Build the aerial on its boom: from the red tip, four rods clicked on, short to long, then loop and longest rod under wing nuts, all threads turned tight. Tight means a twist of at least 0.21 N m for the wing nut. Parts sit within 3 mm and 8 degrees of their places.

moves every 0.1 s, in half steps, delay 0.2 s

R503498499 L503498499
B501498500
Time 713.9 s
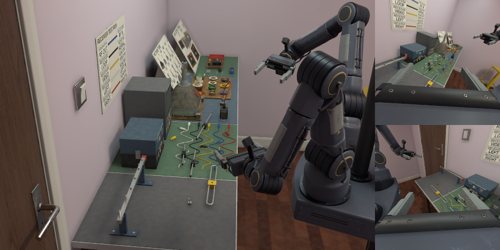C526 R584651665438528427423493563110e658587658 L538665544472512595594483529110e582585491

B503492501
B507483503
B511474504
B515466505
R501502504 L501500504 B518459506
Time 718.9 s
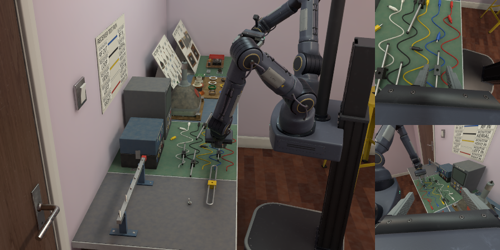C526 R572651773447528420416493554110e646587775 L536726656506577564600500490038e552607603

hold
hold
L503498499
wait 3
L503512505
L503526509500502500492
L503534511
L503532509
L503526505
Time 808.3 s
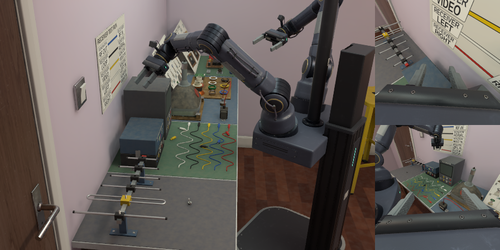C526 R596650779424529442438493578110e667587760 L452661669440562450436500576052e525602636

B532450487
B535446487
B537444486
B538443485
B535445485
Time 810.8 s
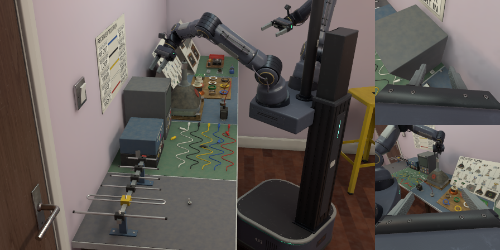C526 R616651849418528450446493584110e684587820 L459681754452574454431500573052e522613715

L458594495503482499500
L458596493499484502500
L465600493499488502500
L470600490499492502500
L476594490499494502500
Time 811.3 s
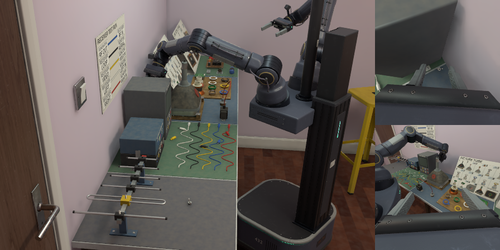C526 R616651849418528450446493584110e684587819 L449704753462577449421500561052e515629722

L482588490499496502500
L488566492
L494544494
L499520497
hold
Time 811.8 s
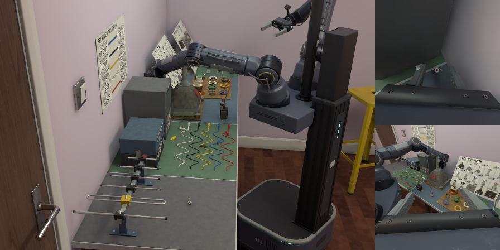C526 R616651849418528450446493584110e684587819 L444727751463577447418500557052e512648728

L501498498
hold
L501500498
L500510494
L497524489500498500491
L494532486
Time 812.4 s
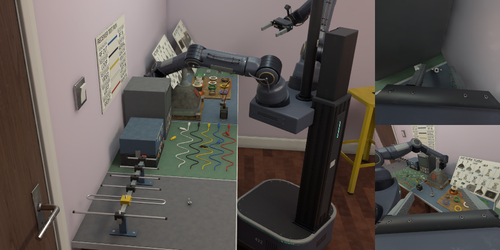C526 R616651849418528450446493584110e684587819 L444728751463577447418500558052e512648728

L495532490
L496524492
L499514496
L501506498
hold
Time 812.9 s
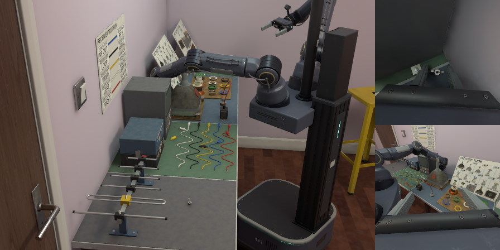C526 R616651849418528450446493584110e684587819 L442736748464577447418500557043e511654729

hold
L503498499500500500460
L503498499500500500460
L501500498500500500460
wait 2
L503498499502500501470
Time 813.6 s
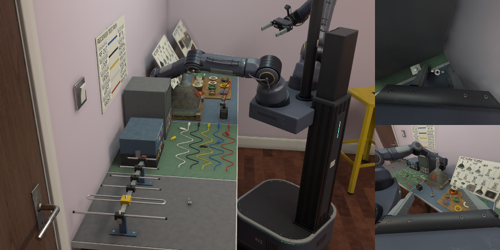C526 R616651849418528450446493584110e684587819 L442736748464577447418500557037e511655729

hold
hold
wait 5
L502498501
L501498503
hold
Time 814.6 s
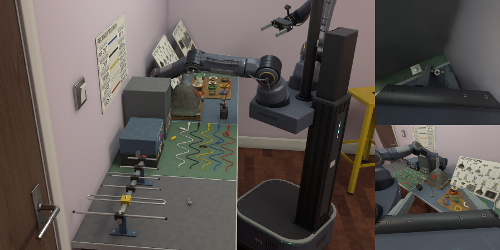C526 R616651849418528450446493584110e684587819 L443736748463577447418500557029e511654729

hold
hold
L504482501
L507460504
L510430507500502500500
L516408509500504500500
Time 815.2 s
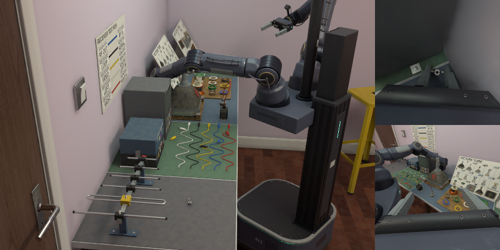C526 R616651849418528450446493584110e684587819 L443734749463577448418500557029e512652729

L520396511501508498500e507430473
L524390510503510499500
L527388507503514497500
L531386508503516497500
L532390506503518497500
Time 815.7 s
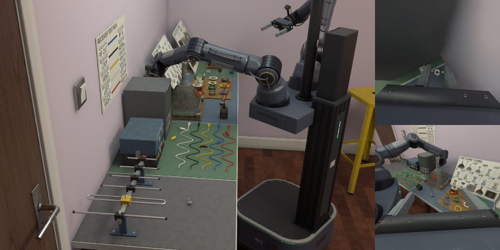C526 R616651849418528450446493584110e684587819 L447713752461577450421500561029e513637723

L532390506503520497500
L527390507500520500500
L525388508495516503500
L522390505491512508500
L517400499490506511500
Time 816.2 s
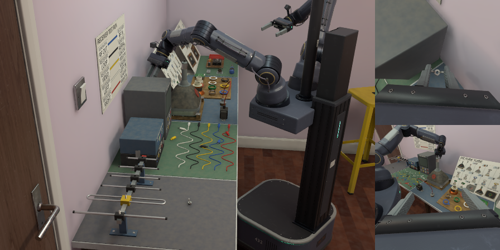C526 R616651849418528450446493584110e684587819 L455682754453579460434499575029e522613713

L510422495489504513500
L502446492493502510500
L500474494496502505500
hold
hold
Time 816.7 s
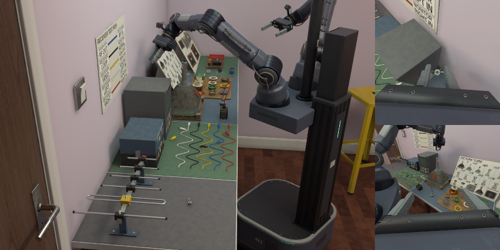C526 R616651849418528450446493584110e684587820 L457662754445571456438500578029e528605712

hold
B499501500
B496505501
B492510502
B488516504
L500500494500500500500 B484522505
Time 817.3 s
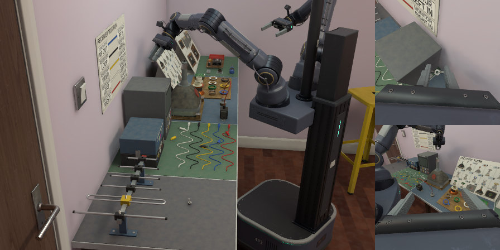C526 R616651848418528450446493584110e684587817 L457661753445571456438500578029e528605710

B480528507
B476533508
B472538509
B469541509
B465546510
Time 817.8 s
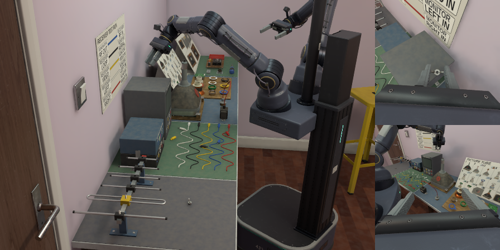C526 R611651831419528448444493583110e679587800 L455661732446571455436500577029e526605689

L501498496 B463549512
B460553513
B458555513
B456558513
B455560514
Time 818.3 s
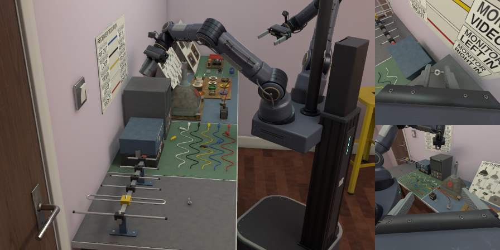C526 R604651802421528445441493581110e674587777 L452661697447571453433500574029e525605660

B455560514
B454561514
B452563515
B453562515
B454560515
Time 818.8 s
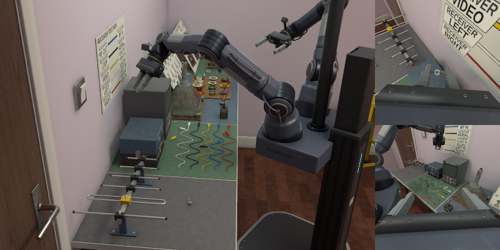C526 R597651763424528441437493578110e668587740 L450661651450571450430500571029e524605617

B456558514
B458556513
B459555513
B461552512
B464547511
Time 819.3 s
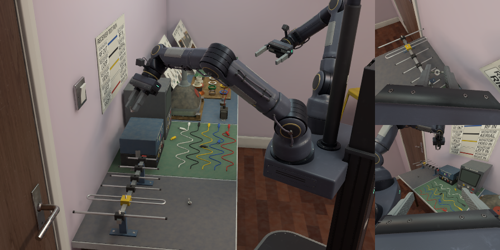C526 R591651719428528437433493574110e663587697 L450661599453571448426500567029e527605565

B468543510
B472538509
B474535508
B478529507
B482524506
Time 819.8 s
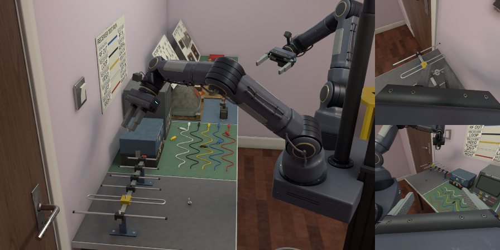C526 R588651688430528435430493571110e661587671 L452662563455571446424500564029e530605534

B487518504
B491512503
B495507501
hold
hold
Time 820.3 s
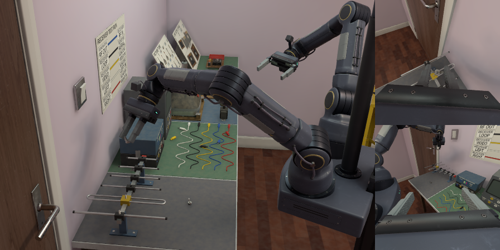C526 R587651675431528433429493570110e661587661 L453662547456571445422500563029e531605522

hold
hold
hold
L503512499
L501528498503498499500
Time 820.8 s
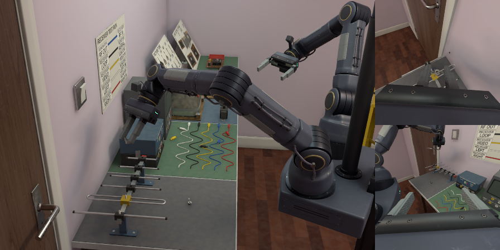C526 R588651675431528433429493570110e661587660 L453661547455571445422500563029e531605522

L501552496503496497500
L502570494506496496500
L502586494506496496500
L501596496505496497500
L499600496505496497500
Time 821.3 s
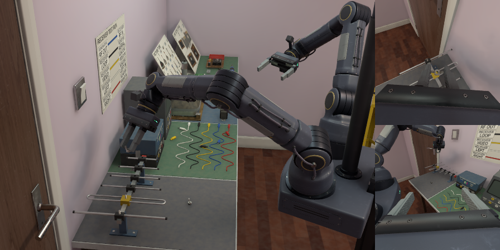C526 R588651675431528433429493570110e661587660 L453673547458573446421500561029e527610522

L500600494505498497500
L499592491505498497500
L497578491
L497560491e482538498
L498538493
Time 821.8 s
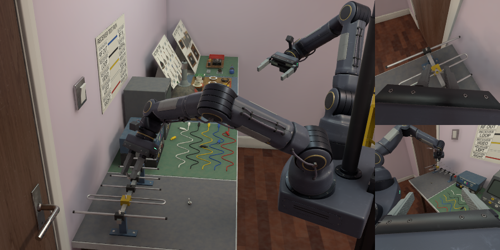C526 R588651675431528433429493570110e661587660 L453698545462576448419500559029e521620523

L499518496
L501504498
hold
hold
hold
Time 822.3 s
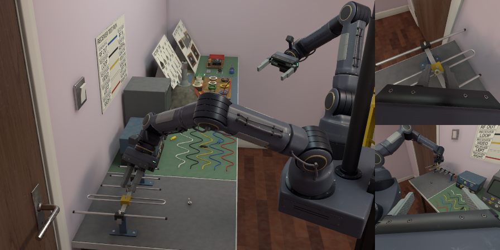C526 R588651675431528433429493570110e661587660 L452706544462576448419500559029e520624522

hold
hold
L501498498
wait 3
L501498496501498498500
L498498493
L495498490
L493500489
L495500488
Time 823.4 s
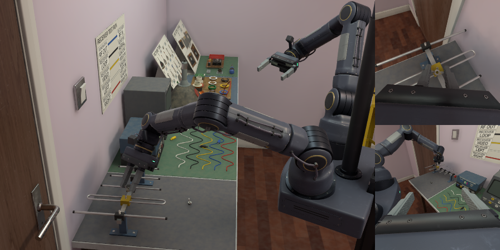C526 R588651675431528433429493570110e661587660 L451705544463577448419500558029e520624522

L497500491
L497502491501502498500
L497506495
L501508496500500500500
L501510498
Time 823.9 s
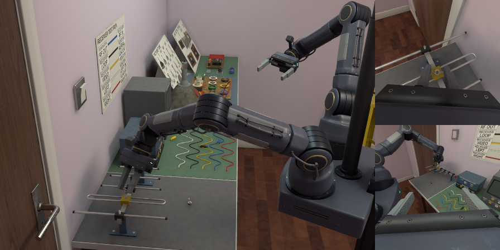C526 R588651675431528433429493570110e661587660 L450706541463577448419501559029e519625521

L503510499
L502510501
L502510501
L501510498
L501508498
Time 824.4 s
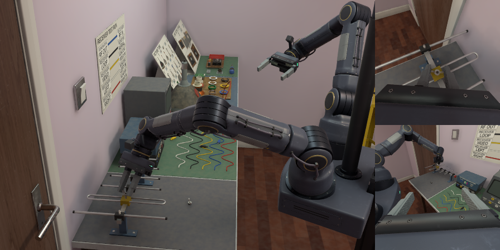C526 R588651675431528433429493570110e661587660 L450709541463577448419501559029e519626521

L503508499
L503512499
L501500498
hold
hold
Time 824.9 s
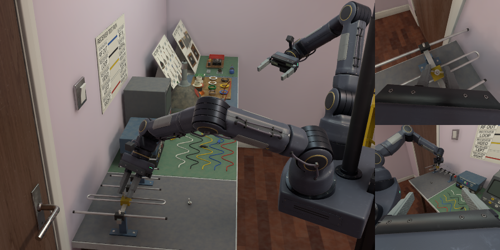C526 R588651675431528433429493570110e661587660 L450710541463577448419500559029e518627522

hold
hold
hold
L501498498500516500500
L501498498500532500500
L500498500500540500500
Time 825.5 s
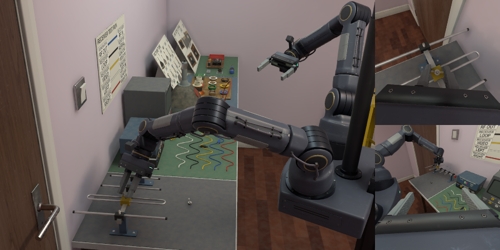C526 R588651675431528433429493570110e661587660 L450710541461577449421501562029e519626521

L500498500500538500500
L503498499501526498500
L503498499
hold
hold
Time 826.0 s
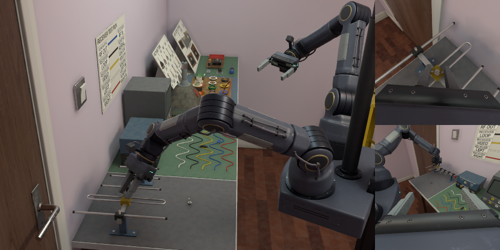C526 R588651675431528433429493570110e661587660 L449710542450577461439501580029e522622515

L503498499500500500515
hold
hold
hold
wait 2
L503500499502504494500
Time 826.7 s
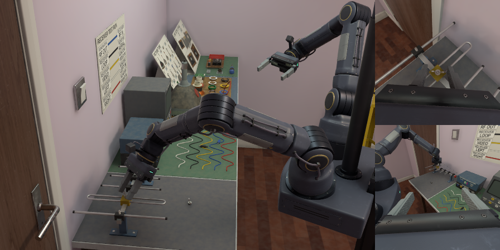C526 R588651675431528433429493570110e661587660 L450710541450577461439501580044e522621515

L503500499506512483500
L503498499511518474500
L503498499514522471500
L502498501514522471500
L504498501514522471500
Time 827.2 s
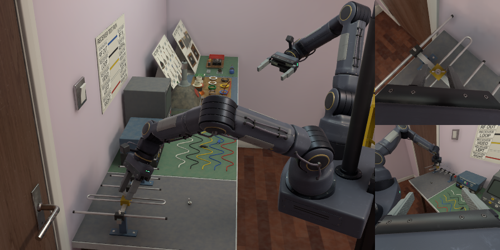C526 R588651675431528433429493570110e661587660 L450710542459587471449504586044e523622510

L501498503514522469500
L496500501514522471500
L487500502514522471500
L479500508514522471500
L479498520514524471500
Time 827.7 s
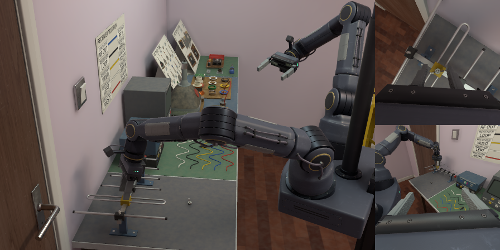C526 R588651675431528433429493570110e661587660 L449710542477596487466505594044e522626506

L485498535514524471500
L495498542510518476500
L503500543
L515498532
L530498518
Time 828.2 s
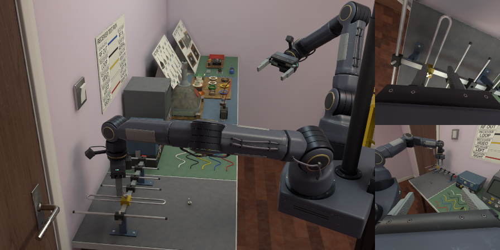C526 R587651675431528433429493570110e661587660 L445710549500600500484500599044e515640515

L539498509
L543498503
L539498491
L526498477
L514500464
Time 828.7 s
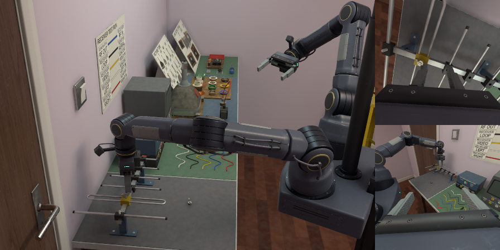C526 R588651675431528433429493570110e661587660 L453710553499600499484501599044e518635511

L500498462
L486498466
L470500476
L463500490500500500500
L460500500
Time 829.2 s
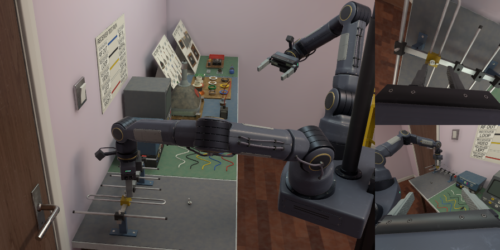C526 R588650675431528433429493570110e661587660 L452710546500600500484500599044e518635508

L468498513
L479498525
L495498534
L510498535
L524498531
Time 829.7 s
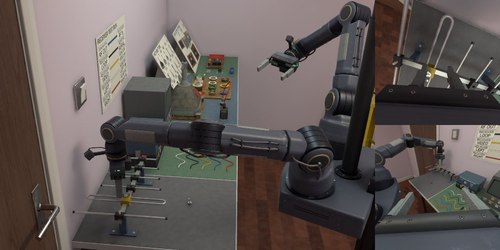C526 R587651675431528433429493570110e661587660 L445710549500600499484501599045e515640516

L536498520
L542498505
L544498495
L533498483
L521498469
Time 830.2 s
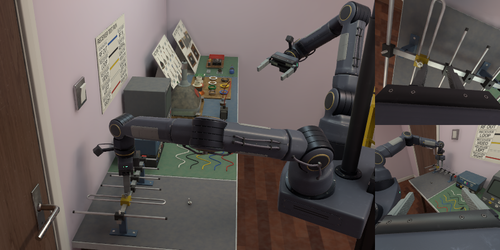C526 R588651675431528433429493570110e661587660 L453710553499600499484501599044e517635511

L505498464
L488500465
L473500472
L464500482
L462498494
